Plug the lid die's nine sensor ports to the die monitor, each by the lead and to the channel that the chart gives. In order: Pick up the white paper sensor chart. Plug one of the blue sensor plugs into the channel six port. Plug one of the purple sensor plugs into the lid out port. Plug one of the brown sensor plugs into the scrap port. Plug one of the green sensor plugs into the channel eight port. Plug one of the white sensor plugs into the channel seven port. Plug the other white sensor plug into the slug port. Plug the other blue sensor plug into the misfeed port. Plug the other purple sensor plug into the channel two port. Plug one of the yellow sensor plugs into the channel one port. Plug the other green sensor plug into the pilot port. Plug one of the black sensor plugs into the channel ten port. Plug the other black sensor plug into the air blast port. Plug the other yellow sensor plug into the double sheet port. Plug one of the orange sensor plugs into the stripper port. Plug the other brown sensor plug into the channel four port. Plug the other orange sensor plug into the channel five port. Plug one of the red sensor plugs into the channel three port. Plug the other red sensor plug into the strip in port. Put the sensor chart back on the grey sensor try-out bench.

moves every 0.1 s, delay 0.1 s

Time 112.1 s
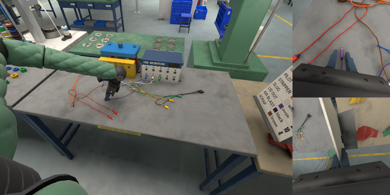C545 R670576355480598504596520479004e689537226 L433661410450587499498500600025e361552359 E519545

L497511504500504500500e503517502
L497514503500503500500e504517503
L498512501
L499508499
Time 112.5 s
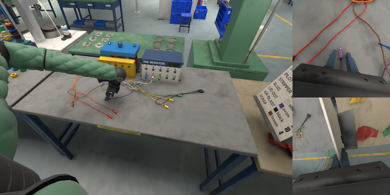C545 R670576355480598504596520479004e689536226 L432664411450587501502500600030e360556358 E519545

hold
hold
L499499499500501499470
hold
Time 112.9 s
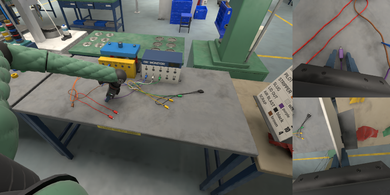C545 R670576355480598504596520479004e689536225 L433666411450586501502500600030e361557359 E519545

hold
hold
hold
hold
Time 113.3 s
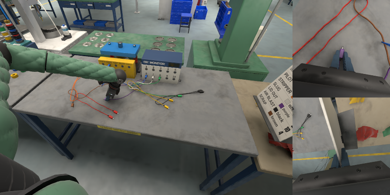C545 R670576355480598504596520479004e689536226 L433666411451587501503500600012e360557359 E519545

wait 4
L498499500
hold
hold
hold
L502493500500502500500
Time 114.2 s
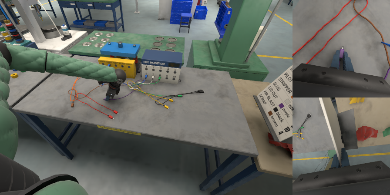C545 R670576355480598504596520479004e689536225 L432666411450587501503500600012e360557359 E519545

L507485501500506499500
L514473502499511497500
L521464503498516496500e504487504
L530458508498522496500e511483508
